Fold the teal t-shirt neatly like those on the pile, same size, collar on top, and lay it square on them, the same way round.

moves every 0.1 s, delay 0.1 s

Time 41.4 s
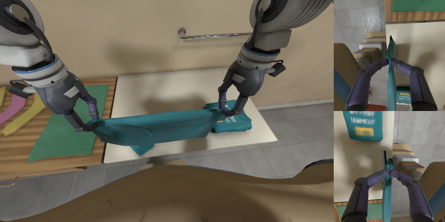C557 R542572299501599490513490401000t500490644i500507644e593489295 L448572287501599490487510599000t500509644i500493644e398488272 E493557

R498514515502500500500 L498514514
R498514515502500501500e494507508 L498514515502500500500
R498515515 L498515516
R498516515502500500500 L498516516502500500500
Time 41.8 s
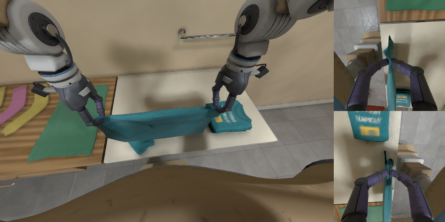C557 R541579307501600491513491401000t500490644i500507644e591493299 L447579295501600492487508599000t500509644i500493644e399493277 E493557

R498515516502500500500 L498516516
R498516516502500500500 L497516515502500500500e506508509
R498517516502500500500 L498516516
R498517516 L498516516502500500500
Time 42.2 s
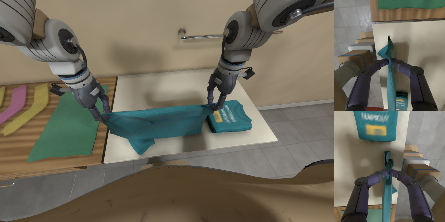C557 R540587314501600493513493401000t500490644i500507644e587498303 L446586302501600493487507599000t500509644i500493644e401497281 E493557

R498517517502500501500 L498517516
R498516516 L498517516502499500500
R498517516502500500500 L498518517
R498517517 L498517517502500501500
